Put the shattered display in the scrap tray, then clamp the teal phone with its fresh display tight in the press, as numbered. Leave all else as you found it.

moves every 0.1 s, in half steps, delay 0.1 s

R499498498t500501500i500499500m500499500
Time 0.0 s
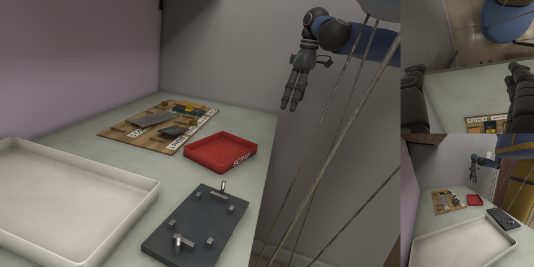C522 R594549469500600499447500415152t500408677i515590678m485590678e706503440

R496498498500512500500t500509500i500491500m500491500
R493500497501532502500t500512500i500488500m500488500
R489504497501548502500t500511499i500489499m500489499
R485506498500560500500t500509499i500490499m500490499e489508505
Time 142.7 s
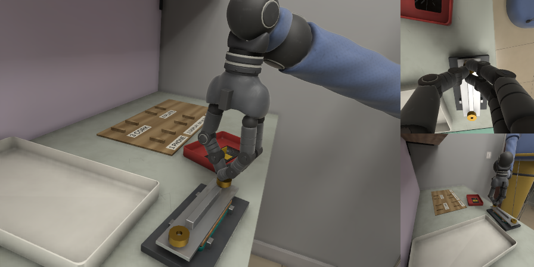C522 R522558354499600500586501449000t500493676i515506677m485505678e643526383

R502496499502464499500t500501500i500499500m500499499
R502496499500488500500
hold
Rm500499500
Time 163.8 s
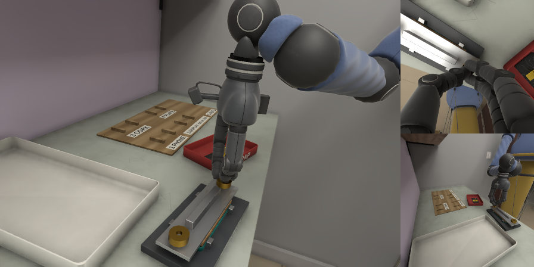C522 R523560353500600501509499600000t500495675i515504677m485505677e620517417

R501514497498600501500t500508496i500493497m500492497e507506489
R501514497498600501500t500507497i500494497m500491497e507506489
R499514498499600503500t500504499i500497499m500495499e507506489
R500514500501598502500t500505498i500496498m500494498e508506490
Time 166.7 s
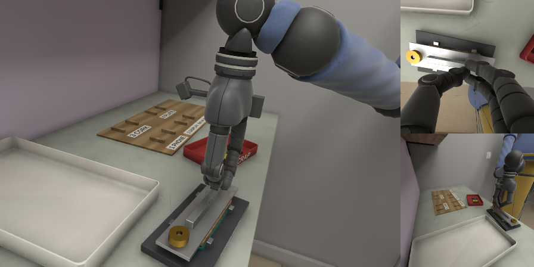C522 R517558341500600500524500597000t500494675i515504677m485504677e627521400

R480496451501398502500
R479496450500398500500
R480498451500396500500
R482498455498398501500
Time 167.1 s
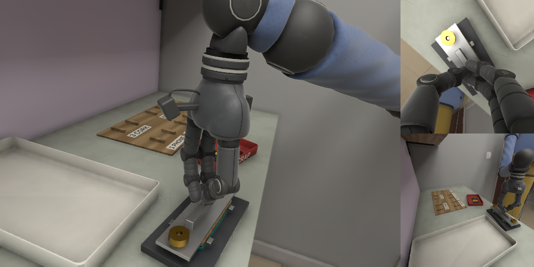C522 R512557331501600501449500586000t500493675i515505677m485505677e626519388

R481496458499398503500
R482496459499398503500
R484498465500398500500
R487498471500396500500
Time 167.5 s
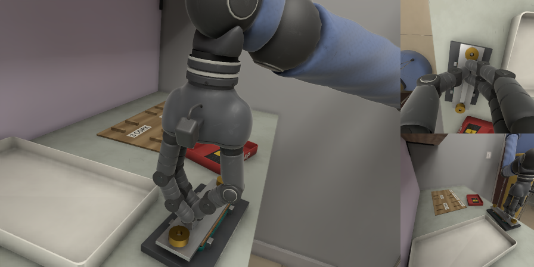C522 R508558322500600500403500525000t500493675i515505677m485505677e624515378

R488496477500400500500
R492496484500414500500
R495496489500436500500
R500498496498464501500
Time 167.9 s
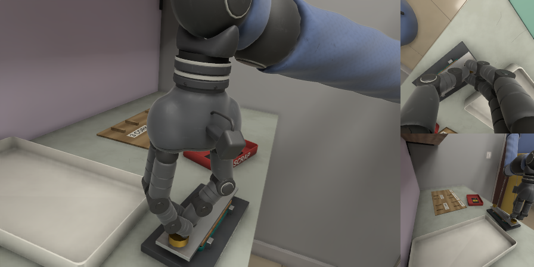C522 R506558318500600500409500458000t500493675i515505677m485505677e621511372

R501496497
R502498499500498500500
hold
hold
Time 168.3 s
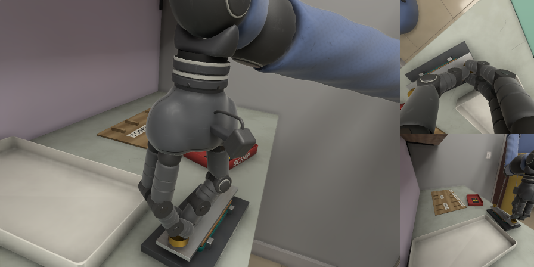C522 R505558317500600500415500448000t500493675i515505677m485505677e621510371

R502506496m500499500
R502516496
R503520498
R502516499501504502500
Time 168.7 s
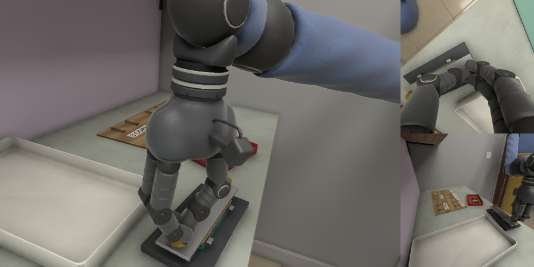C522 R505560317500600500414500448000t500493675i515505677m485504677e620510372

R503516498500526500500t500505498i500497499m500497499
R503516498500550500500t500510496i500493497m500493497
R502516496500574500500t500512495i500492496m500491496
R503516498500592500500t500511496i500493497m500490497
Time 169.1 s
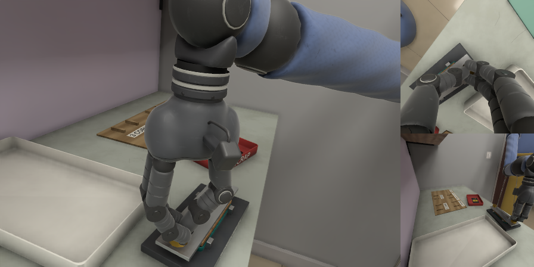C522 R505560317500600500404500471000t500493674i515504676m485504676e620511373

R502516496498600501500t500507498i500495498m500493498
R502516496498600501500t500503500i500498500m500496500
R502516496500600500500t500502500i500499500m500498500
R502516496500602500500
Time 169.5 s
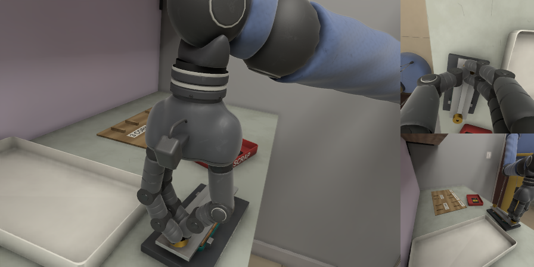C522 R505560316500600500410500543000t500494675i515504677m485503677e620511374

R502516496498600501500
R503516498498600501500
R503516498500600500500m500499500
R502516499500602500500t500503499i500498499m500496499
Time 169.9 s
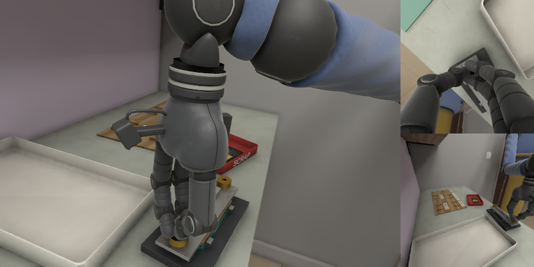C522 R504560316500600499462501592000t500494675i515504677m485504677e618510375

R502516499500602500500t500504499i500497499m500498499e491492494
R502516499500600500500m500497499e490490492
R502516499500600500500t500505499i500496499m500496499e487486489
R502516499502600499500t500506498e485482486
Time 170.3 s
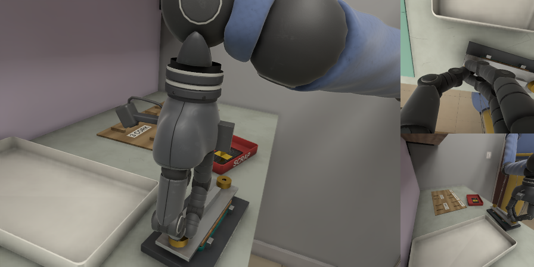C522 R504560316500600499535501594000t500495675i515504677m485505677e614507375

R503516501502602499500i500495498m500494498e482480483
R504516500500602500500t500506497
R504516500500602500500t500507497i500494498m500493498
R504516502502600499500t500508496i500493497m500492497
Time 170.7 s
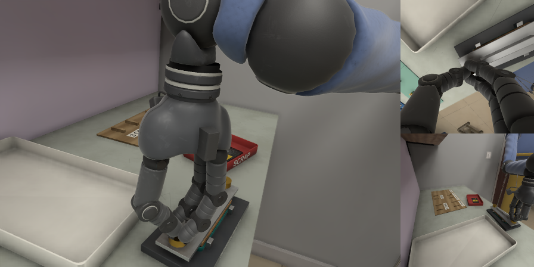C522 R503560316499600499589501546000t500495674i515504676m485505677e610503373

R505516504502602499500t500506498i500495498m500492498
R505516504502600499500t500502499i500498499m500494499
R503516505502584499500t500501500i500499500m500495500e494484478
R503516505501566497500m500497500e506500487
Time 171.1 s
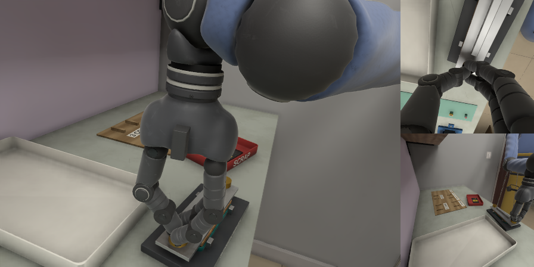C522 R503560316499600499597501476000t500495675i515504676m485505677e605497370

R503516505502538499500t500503499m500497499e510506489
R503518505502514499500t500504499i500497499m500496499
Rm500495499
R502498499500498500500t500505498i500496498m500494498
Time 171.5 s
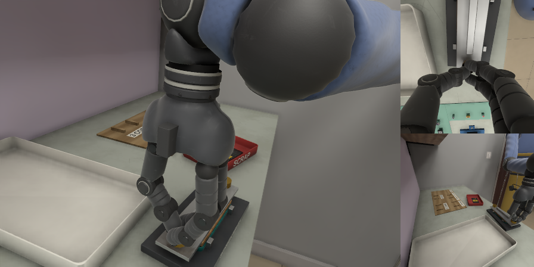C522 R503560316500600500589500455000t500495675i515504677m485506677e605497370

Rt500506498
Rt500505498i500496498
Rt500506497i500495498m500494498
hold
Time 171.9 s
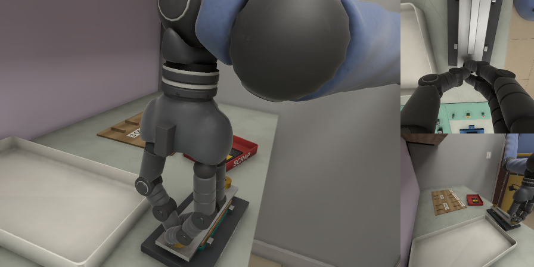C522 R503560316500600500590500456000t500495675i515504677m485505677e604497371

R506494499t500504498i500496498m500496498
R504484500t500494500i500506500m500506500
R503476501500490500500t500482502i500517501m500516501
R502480499501464502500t500480502i500521502m500517501
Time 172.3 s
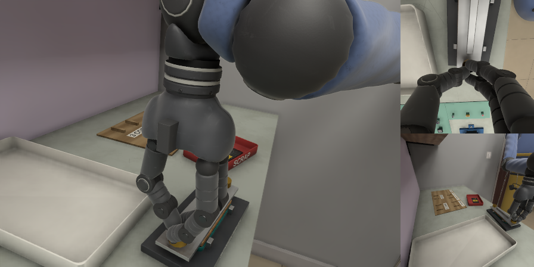C522 R503558316500600500590500456000t500493674i515506676m485507677e604497372

R502488496500438500500t500483501i500518501m500518501
R504494495500416500500t500491500
R503496493501402502500i500504500m500506500
R504500495501398502500
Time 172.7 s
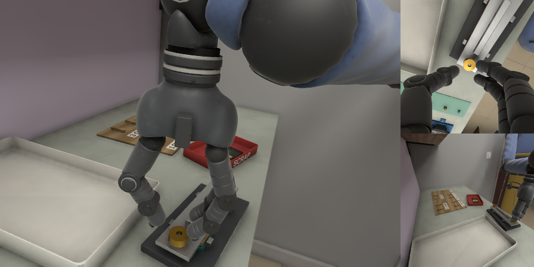C522 R503556316500600500600500506031t500473676i515526678m485526678e606500375

R502498496501396502500
R505498497500398500500
R505498497500400500500
R505496497499398503500
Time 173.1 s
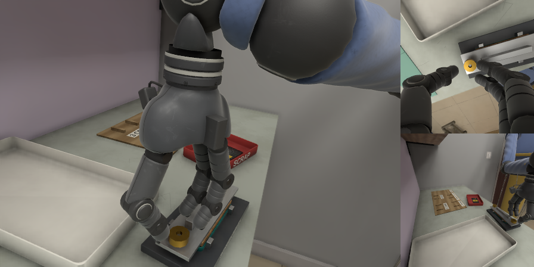C522 R503556315500600500567500575032t500472676i515527678m485527678e611505376

R507498496499398503500
R508498498500398500500
R506498499500398500500
R504498500500398500500
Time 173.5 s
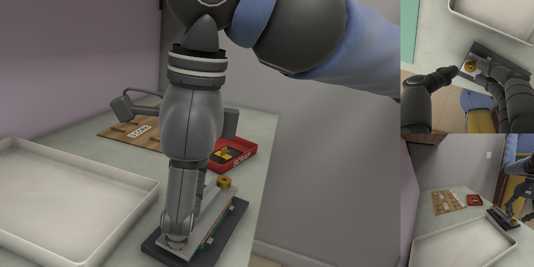C522 R504556315500600500495500600032t500472676i515527678m485527678e616508376

R504496500501400502500
R504498500501398502500
R505500501500398500500
R505498501500398500500
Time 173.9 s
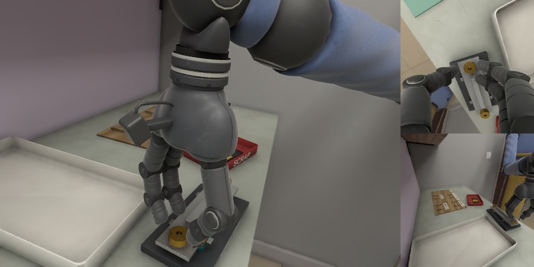C522 R505556315499600500427499568032t500472676i515527678m485527678e619510375

R504496502500398500500
R503496501500398500500
R501498502500404500500
R501498502500422500500
